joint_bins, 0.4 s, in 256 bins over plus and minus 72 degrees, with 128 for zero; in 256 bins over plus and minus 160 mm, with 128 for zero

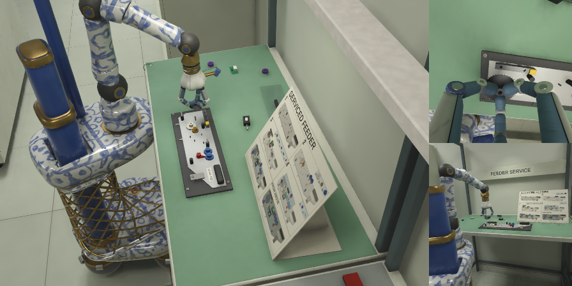R joints -6 -4 -53 121 -3 60 90, 275 -244 67, 1 0 -100, -71 -71 -1, 10, tips 0 -13 131, 11 7 131, -11 6 131. Torso joints 405. Base. Camera -354 -1441 1093, 37 64 -67, 83 -55 -7

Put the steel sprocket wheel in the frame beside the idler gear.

131 131 123 131 131 122 119 0 128 128 128 128 128 128 128 128 128 128 128 128 128
